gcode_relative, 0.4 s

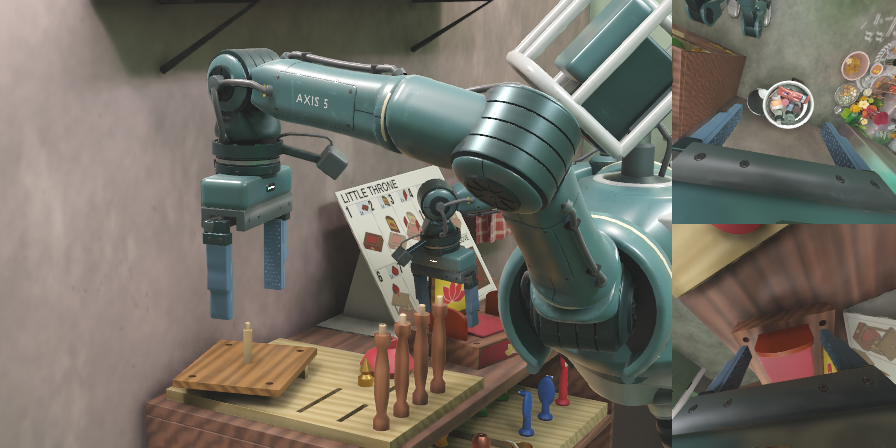R 385 -465 862, -7 -17 -98, 92 -39 0, 96. L 357 381 1113, 0 0 -100, 0 100 0, 110. Base. Camera -118 1357 1403, 36 -91 -20, -93 -37 0

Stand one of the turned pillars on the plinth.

T1 G91 G1 X-6.7 Y35.7 Z64.8 A1.6 B-0.5 C7.5 S56.7
